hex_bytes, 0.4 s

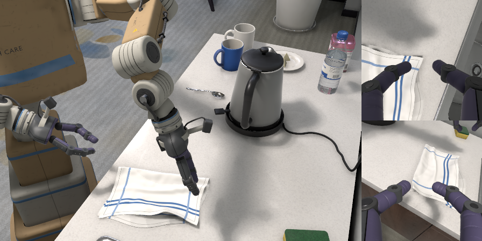R -237 666 681, 90 44 -4, 4 -18 -98, 29, tips 0 -24 146, 0 22 146. L 20 658 548, 35 90 -27, 0 -29 -96, 29, tips 0 23 146, 0 -22 146. Camera 1690, -1 65 76, 100 2 0

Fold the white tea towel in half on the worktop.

done
